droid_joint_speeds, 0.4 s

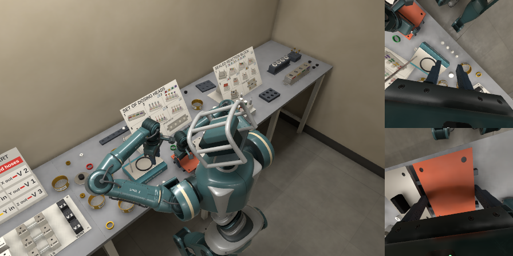R joints 91 17 -103 107 86 -87 -97, 379 -47 844, 2 -17 -98, -12 98 -18, 110. L joints 139 51 -105 125 -52 92 108, 304 179 1091, 0 -1 -100, -60 80 -1, 37. Torso joints 342. Base. Camera -445 514 2094, 57 -42 -71, -59 -81 0

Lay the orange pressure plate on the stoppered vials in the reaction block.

[-0.08, 0.21, 0.06, 0.11, -0.06, 0.23, -0.09, 0.00, 0.00, 0.00, 0.00, 0.00, 0.00, 0.00, 0.00, 0.66, 0.000, 0.000, 0.000, 0.000]
